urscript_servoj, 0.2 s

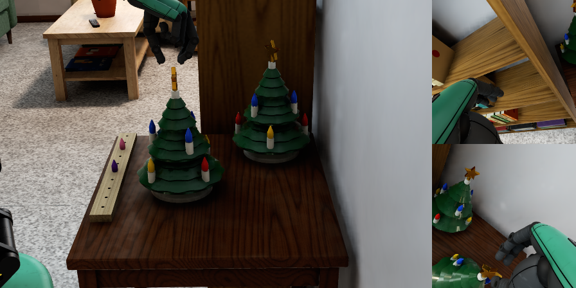R joints 40 99 -22 113 75 -67 43, 484 -454 273, 2 -2 -100, 94 -34 3, 21, tips 14 28 125, 23 64 126, 6 65 125, -10 42 59, -22 41 53. L joints 110 11 -79 96 65 -98 80, 490 -84 323, 0 0 -100, -100 0 0, 96, tips 15 12 123, 21 -106 124, 4 -106 125, -13 -107 122, -28 -104 102. Torso joints 222. Camera 169 -1526 605, 31 85 -42, 93 -36 -3
servoj([0.6931, 1.7205, -0.3754, 1.9742, 1.3017, -1.1697, 0.7565]) # right
rq_move(198) # right
set_thumb([0.014, 0.028, 0.125]) # right
set_index([0.023, 0.064, 0.126]) # right
set_middle([0.006, 0.065, 0.125]) # right
set_ring([-0.010, 0.042, 0.059]) # right
set_little([-0.022, 0.041, 0.053]) # right
servoj([1.9113, 0.1920, -1.3743, 1.6679, 1.1320, -1.7060, 1.4016]) # left
rq_move(0) # left
set_thumb([0.015, 0.012, 0.123]) # left
set_index([0.021, -0.106, 0.124]) # left
set_middle([0.004, -0.106, 0.125]) # left
set_ring([-0.013, -0.107, 0.122]) # left
set_little([-0.028, -0.104, 0.102]) # left
set_torso([0.222])

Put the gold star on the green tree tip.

servoj([0.7529, 1.8396, -0.4290, 2.0774, 1.3736, -1.1404, 0.8141]) # right
rq_move(118) # right
set_thumb([0.015, 0.010, 0.125]) # right
set_index([0.023, 0.082, 0.126]) # right
set_middle([0.006, 0.083, 0.125]) # right
set_ring([-0.010, 0.040, 0.063]) # right
set_little([-0.021, 0.039, 0.057]) # right
servoj([1.9115, 0.1940, -1.3735, 1.6717, 1.1324, -1.7070, 1.4033]) # left
